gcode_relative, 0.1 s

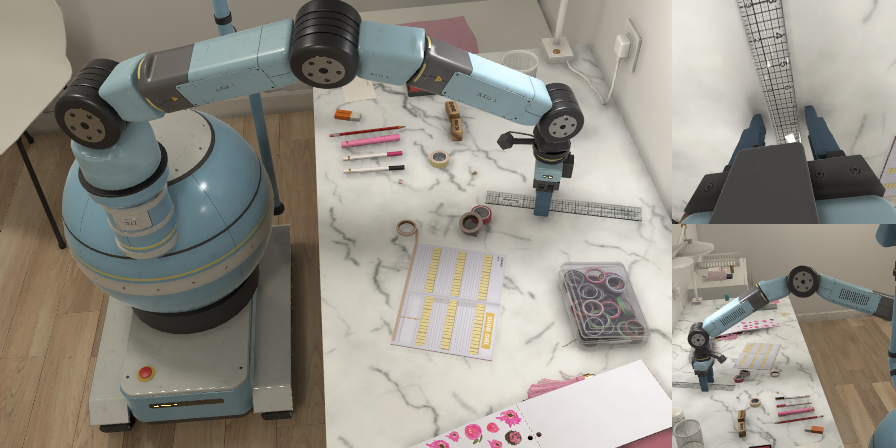R 292 858 13, 0 0 -100, 96 -28 0, 54. Camera 1386 479 1146, -69 -3 -73, 4 100 -8

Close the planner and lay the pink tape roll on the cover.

G91 G1 X0.0 Y-1.1 Z10.4
